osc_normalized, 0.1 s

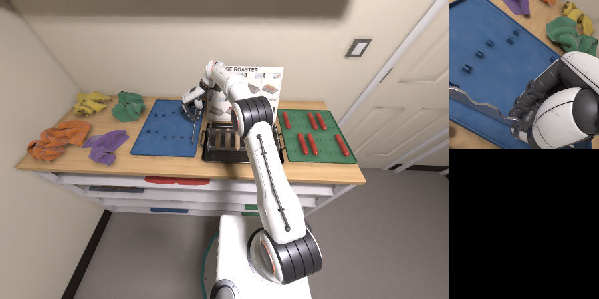R 711 372 914, -1 0 -100, 0 100 0, 0, tips 21 56 177, 34 75 178, 9 77 178, -14 59 80, -31 59 72. Base. Head 3 53. Camera 17 162 1535, 60 3 -80, 5 -100 0

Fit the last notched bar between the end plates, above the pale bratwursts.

[-0.009, 0.000, 0.094, 0.000, 0.000, 0.000, 1.00, 0.000, 0.000, 0.000, 0.000, 0.000, 0.000, 0.000, 0.000, 0.000, -0.005, 0.009, -0.005, 0.000, 0.000, 0.000, 0.000, 0.000, 0.000, 0.000, 0.000]
